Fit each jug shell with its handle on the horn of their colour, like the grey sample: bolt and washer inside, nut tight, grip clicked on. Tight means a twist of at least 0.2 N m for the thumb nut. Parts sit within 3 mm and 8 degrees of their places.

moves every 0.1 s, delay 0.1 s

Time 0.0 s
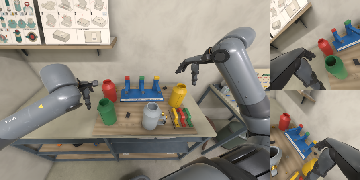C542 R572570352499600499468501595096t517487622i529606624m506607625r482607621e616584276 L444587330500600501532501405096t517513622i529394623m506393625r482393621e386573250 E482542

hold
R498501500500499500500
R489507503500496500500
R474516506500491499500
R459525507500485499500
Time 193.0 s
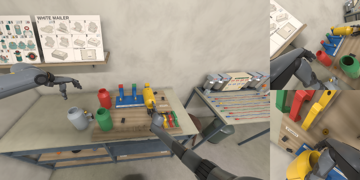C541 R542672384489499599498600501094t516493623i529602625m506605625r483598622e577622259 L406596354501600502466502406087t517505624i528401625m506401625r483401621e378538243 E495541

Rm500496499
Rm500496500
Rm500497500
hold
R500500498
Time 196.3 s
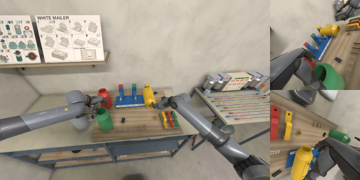C541 R554641373491550586424552462088t517494624i528599625m506599625r483599622e607604260 L443632350500600501460501408091t517507624i529399625m506399625r483400621e381559257 E495541

R507483499489508513500
R507483500490509512500
R507483500490510511500
R507483499489510512500e498501503
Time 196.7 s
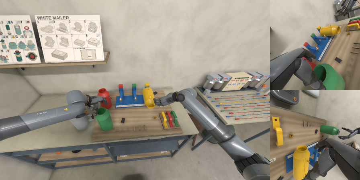C541 R557634372492561579411531467088t517494624i528599625m506599625r483599622e608603261 L443632350500600501460501408091t517507624i529399625m506399625r483400621e381559257 E495541

R507484499489510512500
R507484499489511511500
R507484500490511510500
R507484500490511510500
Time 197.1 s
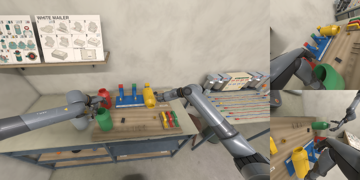C541 R560627371493572569403511478088t517494624i528599625m506599625r483599622e608603262 L443632350500600501460501408091t517507624i529399625m506399625r483400621e381559257 E495541

R507484499489512510500
R507484499489513509500
R507484500490513509500
R507485500490513508500
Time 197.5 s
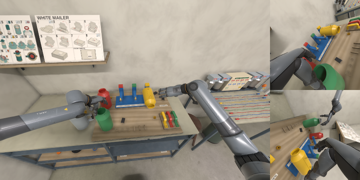C541 R563620371493581558400495496088t517494624i528599625m506599625r483599622e608602263 L443632350500600501460501408091t517507624i529399625m506399625r483400621e381559257 E495541

R507485499490513508500
R506485499490513507500
R507485499490514507500
R507485500490515506500
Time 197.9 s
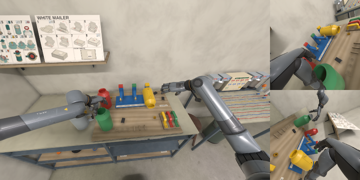C541 R566614370495589546403485518088t517494624i528599625m506599625r483599622e609600264 L443632350500600501460501408091t517507624i529399625m506399625r483400621e381559257 E495541

R507486500490515506500
R507485500490515506500
R507486499490515505500
R507487499490515504500
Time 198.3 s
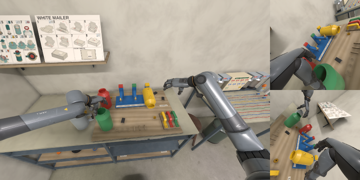C541 R569608370496594533411482542088t517494624i528599625m506599625r483599622e610598266 L443632350500600501460501408091t517507624i529399625m506399625r483400621e381559257 E495541

R506487499490515504500
R507486500490515503500
R507487500491516502500
R507488500491516502500
